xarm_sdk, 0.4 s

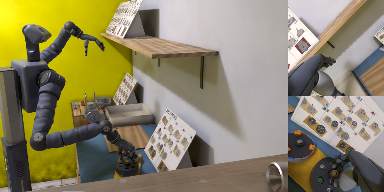R 308 -554 878, -1 0 -100, 89 -46 -1, 22, tips 13 28 124, 24 66 125, 5 64 124, -10 43 56, -22 42 51. L 469 71 1373, 25 -6 -97, -85 46 -25, 96, tips 15 12 123, 21 -106 124, 4 -106 125, -13 -107 122, -28 -104 102. Camera -461 -1789 1609, 56 79 -26, 81 -58 -1
right.set_servo_cartesian([308.0, -553.5, 878.1, -179.5, 0.4, 62.7])
right.set_gripper_position(197)
right.move_thumb(13.0, 28.2, 124.2)
right.move_index(23.9, 66.5, 125.3)
right.move_middle(5.3, 64.4, 124.1)
right.move_ring(-10.0, 42.6, 55.7)
right.move_little(-21.9, 41.8, 50.8)
left.set_servo_cartesian([468.6, 70.7, 1373.2, -165.8, 3.8, -117.4])
left.set_gripper_position(850)
left.move_thumb(15.1, 12.0, 123.1)
left.move_index(21.1, -105.7, 124.2)
left.move_middle(4.0, -106.3, 125.3)
left.move_ring(-12.5, -106.8, 121.6)
left.move_little(-28.2, -104.4, 102.2)

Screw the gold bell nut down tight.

right.set_servo_cartesian([309.1, -554.7, 879.4, -179.9, 0.2, 109.6])
right.set_gripper_position(210)
right.move_thumb(15.0, 27.2, 124.2)
right.move_index(23.9, 66.7, 125.4)
right.move_middle(6.3, 66.4, 125.1)
right.move_ring(-10.0, 40.6, 61.7)
right.move_little(-20.8, 38.7, 56.4)
left.set_servo_cartesian([469.5, 70.5, 1373.0, -165.8, 3.8, -117.5])
